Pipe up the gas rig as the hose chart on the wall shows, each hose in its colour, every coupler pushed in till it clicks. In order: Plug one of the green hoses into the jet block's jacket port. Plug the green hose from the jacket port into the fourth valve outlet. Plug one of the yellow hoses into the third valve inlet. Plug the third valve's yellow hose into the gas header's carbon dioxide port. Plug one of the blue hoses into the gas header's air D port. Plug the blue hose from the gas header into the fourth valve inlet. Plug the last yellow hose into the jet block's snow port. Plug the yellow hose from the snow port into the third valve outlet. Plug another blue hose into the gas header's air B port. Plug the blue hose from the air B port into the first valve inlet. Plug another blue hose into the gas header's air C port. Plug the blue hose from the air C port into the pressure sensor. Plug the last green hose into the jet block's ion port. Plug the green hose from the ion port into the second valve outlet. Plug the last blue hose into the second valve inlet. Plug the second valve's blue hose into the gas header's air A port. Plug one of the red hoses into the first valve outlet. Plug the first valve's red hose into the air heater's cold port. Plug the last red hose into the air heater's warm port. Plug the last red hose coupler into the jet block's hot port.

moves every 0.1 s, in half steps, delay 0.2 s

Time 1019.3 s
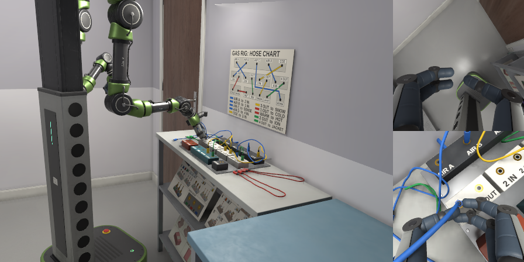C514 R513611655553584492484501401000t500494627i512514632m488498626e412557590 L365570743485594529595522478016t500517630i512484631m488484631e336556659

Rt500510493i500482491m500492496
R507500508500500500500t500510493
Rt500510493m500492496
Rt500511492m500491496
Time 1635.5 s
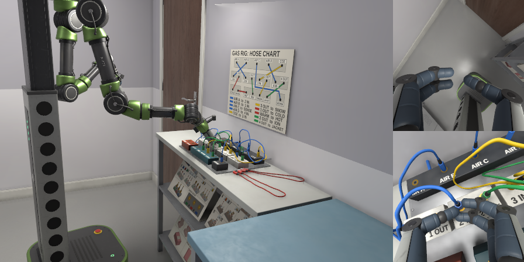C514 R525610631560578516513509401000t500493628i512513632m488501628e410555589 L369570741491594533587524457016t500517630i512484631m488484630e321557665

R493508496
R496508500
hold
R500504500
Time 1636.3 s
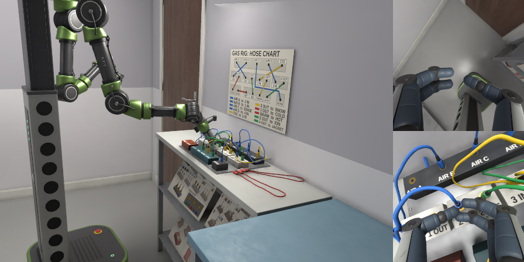C514 R525611631558580514513508401000t500493628i512513632m488501628e411555589 L369570741491594533587524457016t500517630i512484631m488484630e321557665

hold
R496506495t500511492i500486492m500496497
R496508495t500517486i500481488m500491493
Rt500519483i500479486m500489492
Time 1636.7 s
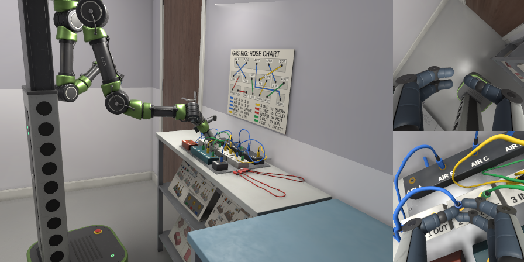C514 R525611631558580514513508401000t500493628i512513632m488501628e411555589 L369570741491594533587524457016t500517630i512484631m488484630e321557665

R496508495
Rt500519484i500478486
Rt500519485m500492494
hold
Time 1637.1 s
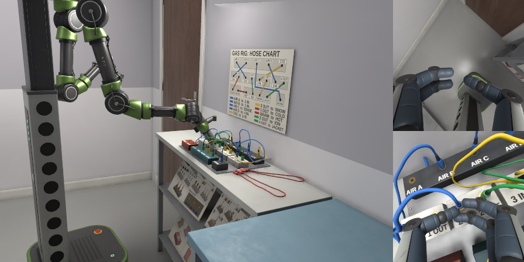C514 R525611631558580514513508401000t500493627i512514632m488498626e411555589 L369570741491594533587524457016t500517630i512484631m488484630e321557665

hold
R495510497
hold
R495512497
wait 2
R491510495
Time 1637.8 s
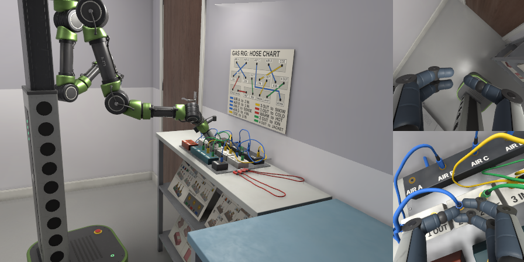C514 R525611631558580514513508401000t500493627i512514632m488498626e411555589 L369570741491594533587524457016t500517630i512484631m488484630e321557665

hold
R492510494
R496510494
R496510495
R496510498
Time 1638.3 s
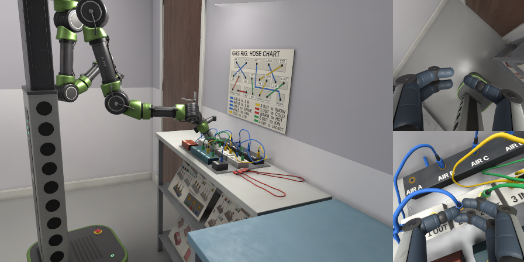C514 R524611631558580514513508401000t500493627i512514632m488498626e410555589 L369570741491594533587524457016t500517630i512484631m488484630e321557665

R494510499
R491510500
R492510498
R493510496
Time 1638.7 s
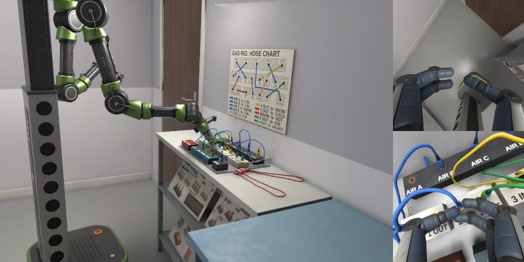C514 R524611631558580514513508401000t500493627i512514632m488498626e411555589 L369570741491594533587524457016t500517630i512484631m488484630e321557665

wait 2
R492510494
R490510493
R493510492
R496510494
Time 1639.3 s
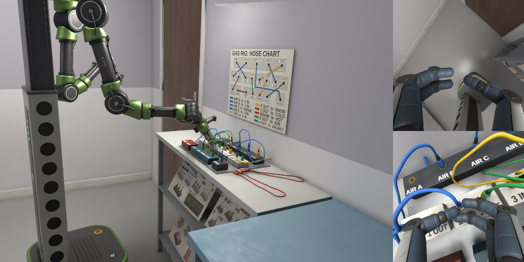C514 R524611631558580514513508401000t500493627i512514632m488498626e410555589 L369570741491594533587524457016t500517630i512484631m488484630e321557665

R497510496
R497510501
R495510502
R491510500
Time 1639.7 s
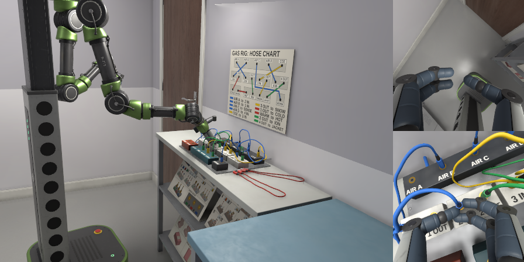C514 R524611631558580514513508401000t500493627i512514632m488498626e411555589 L369570741491594533587524457016t500517630i512484631m488484630e321557665

R490510497
R492510494
Rt500518486i500477485
hold
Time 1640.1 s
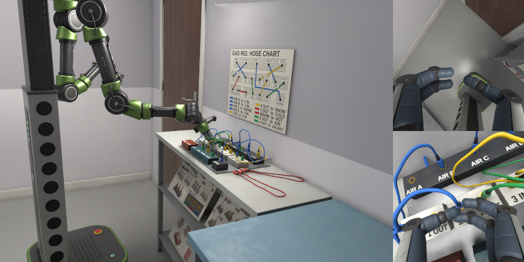C514 R524611631558580514513508401000t500493627i512514632m488498626e411555589 L369570741491594533587524457016t500517630i512484631m488484630e321557665

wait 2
R495510497
R496510500
R497512501
hold
